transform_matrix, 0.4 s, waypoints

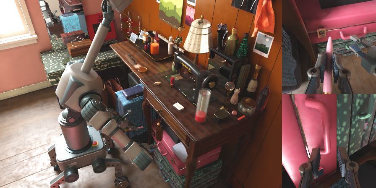R 492 -182 312, 80 23 -55, -56 -2 -83, 31. L 400 -64 450, 75 -15 -65, -19 -98 0, 12. Base. Camera 72 -1133 1619, 26 74 -62, 93 -35 -3
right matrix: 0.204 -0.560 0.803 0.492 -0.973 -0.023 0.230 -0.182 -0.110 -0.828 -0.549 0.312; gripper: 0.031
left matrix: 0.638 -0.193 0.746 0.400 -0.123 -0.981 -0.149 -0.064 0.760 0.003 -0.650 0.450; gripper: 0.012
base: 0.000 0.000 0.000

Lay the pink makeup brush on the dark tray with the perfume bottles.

right matrix: 0.289 -0.549 0.785 0.403 -0.952 -0.076 0.297 -0.203 -0.103 -0.833 -0.544 0.357
left matrix: 0.607 -0.318 0.728 0.379 -0.206 -0.948 -0.243 -0.082 0.767 -0.003 -0.641 0.598; gripper: 0.000
